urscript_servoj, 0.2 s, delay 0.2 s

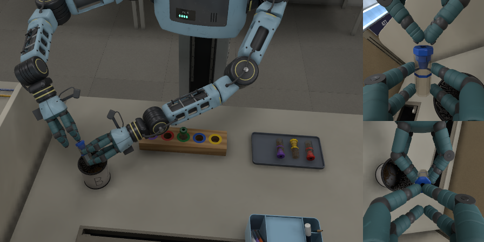R joints 72 63 -73 82 108 -55 -22, 608 -286 199, 42 52 -74, 70 33 63, 0, tips 18 -10 129, 19 6 128, -19 7 128, -19 -7 128. L joints 57 -8 -75 47 47 -4 56, 620 -235 156, 57 -79 -22, -70 -33 -63, 17, tips 18 16 129, 19 -17 131, -19 -17 130, -19 16 130. Torso joints 669. Base. Camera 1200 158 1052, -64 -13 -75, -20 98 0
servoj([1.2514, 1.0978, -1.2668, 1.4365, 1.8847, -0.9667, -0.3759]) # right
rq_move(255) # right
set_thumb([0.018, -0.010, 0.129]) # right
set_index([0.019, 0.006, 0.128]) # right
set_middle([-0.019, 0.007, 0.128]) # right
set_ring([-0.019, -0.007, 0.128]) # right
servoj([1.0008, -0.1467, -1.3173, 0.8252, 0.8221, -0.0718, 0.9782]) # left
rq_move(217) # left
set_thumb([0.018, 0.016, 0.129]) # left
set_index([0.019, -0.017, 0.131]) # left
set_middle([-0.019, -0.017, 0.130]) # left
set_ring([-0.019, 0.016, 0.130]) # left
set_torso([0.669])
set_base([0.000, 0.000, 0.0000])

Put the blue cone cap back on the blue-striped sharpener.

servoj([1.2323, 1.0483, -1.2757, 1.3989, 1.8671, -0.9369, -0.3786]) # right
rq_move(231) # right
set_thumb([0.018, -0.014, 0.131]) # right
set_index([0.019, 0.013, 0.132]) # right
set_middle([-0.019, 0.013, 0.131]) # right
set_ring([-0.019, -0.013, 0.132]) # right
servoj([0.9801, -0.1489, -1.2711, 0.8500, 0.7844, -0.1036, 0.9680]) # left
rq_move(250) # left
set_thumb([0.018, -0.017, 0.108]) # left
set_index([0.019, 0.030, 0.092]) # left
set_middle([-0.019, 0.029, 0.093]) # left
set_ring([-0.019, -0.030, 0.092]) # left
set_base([0.000, 0.000, 0.0003])
